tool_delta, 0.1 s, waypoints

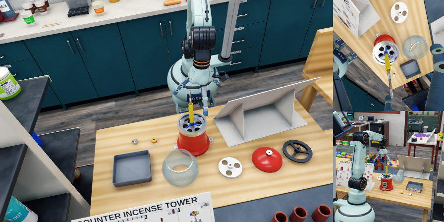R 54 633 691, -9 99 -7, -78 -11 -62, 142, tips 0 -112 126, 85 50 137, -86 49 138. Base. Camera 939, -8 70 71, 99 12 0

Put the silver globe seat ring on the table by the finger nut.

R484454511503499500500i500500500 B500500500
